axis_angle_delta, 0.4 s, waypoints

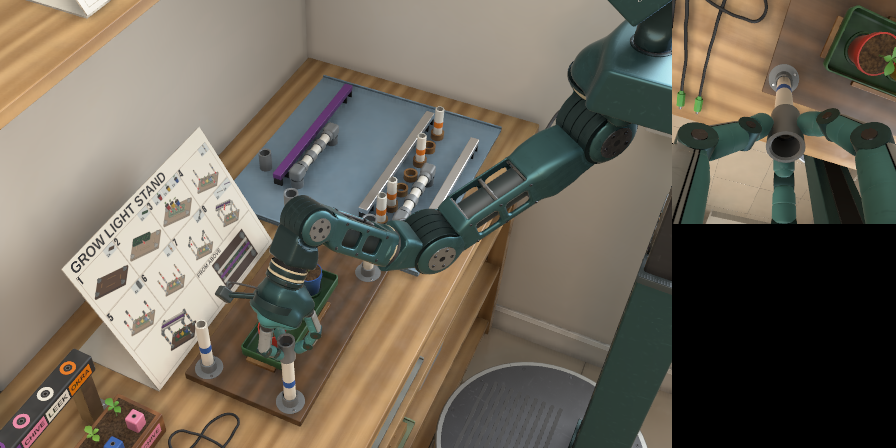R 408 494 190, 0 0 -100, -13 -99 0, 23, tips 0 -19 152, 18 11 152, -18 10 152. Base. Camera -64 1197 1327, 33 -62 -71, -88 -47 0

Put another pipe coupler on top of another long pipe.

position: 0.0 0.1 -1.0; gripper: 0.9; thumb: 0.0 1.0 -0.4; index: -1.2 -0.7 -0.6; middle: 1.3 -0.8 -0.6
base: 0.0 0.0 0.0
